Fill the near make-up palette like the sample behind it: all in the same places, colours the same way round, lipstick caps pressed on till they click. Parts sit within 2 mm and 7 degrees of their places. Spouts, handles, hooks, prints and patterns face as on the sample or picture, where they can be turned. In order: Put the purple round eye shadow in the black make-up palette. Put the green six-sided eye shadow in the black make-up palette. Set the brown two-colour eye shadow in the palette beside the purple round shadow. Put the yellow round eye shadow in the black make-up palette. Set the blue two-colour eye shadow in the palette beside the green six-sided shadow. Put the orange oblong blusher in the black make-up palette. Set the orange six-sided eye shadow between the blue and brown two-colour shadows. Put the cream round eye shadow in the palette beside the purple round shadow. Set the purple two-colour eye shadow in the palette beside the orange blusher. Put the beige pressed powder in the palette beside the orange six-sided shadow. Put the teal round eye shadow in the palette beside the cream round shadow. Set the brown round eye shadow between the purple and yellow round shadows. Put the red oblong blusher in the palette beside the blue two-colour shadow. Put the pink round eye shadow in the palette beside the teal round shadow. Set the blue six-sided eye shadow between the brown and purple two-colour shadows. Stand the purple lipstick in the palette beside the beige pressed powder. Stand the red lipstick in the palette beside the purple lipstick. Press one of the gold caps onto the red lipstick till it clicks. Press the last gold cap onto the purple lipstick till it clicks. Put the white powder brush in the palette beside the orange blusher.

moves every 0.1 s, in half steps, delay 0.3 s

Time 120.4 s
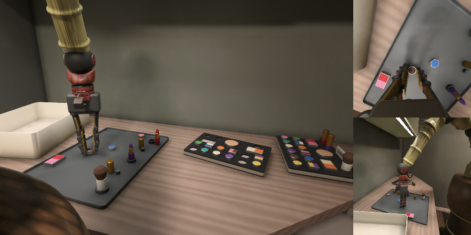C518 R429575406500600499597500525024e440420343

R609442486500550500500
R624458483500552500500
R630472481499556498500
R632480480499560498500
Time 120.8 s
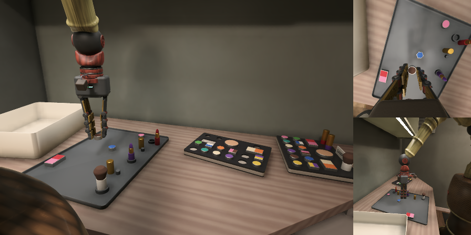C518 R442561404500600500600500497024e450409336

R633488481499562498500
R635494480499564498500
R636500482499564498500
R636504482501564497500
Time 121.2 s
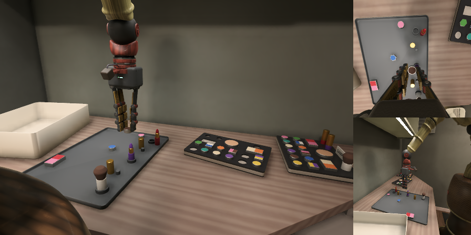C518 R469556402499600500591501458024e464406333

R635510480501564497500
R633514481501566497500
R633516481499564498500
R633520481499562498500
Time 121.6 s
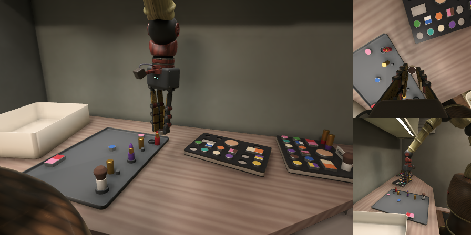C518 R497556399499600500562500422024e479409331

R631524483502558499500
R628530482502554499500
R617532483501550497500
R602532486501546497500
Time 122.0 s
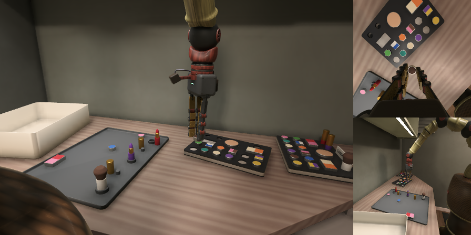C518 R524560396499600499521499402024e495416331

R575530489501540497500
R553528493501534497500
R528522495501520497500
R513516498
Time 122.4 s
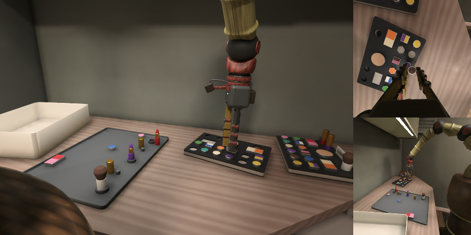C518 R548567393499600500486500401024e507425330

hold
hold
hold
hold
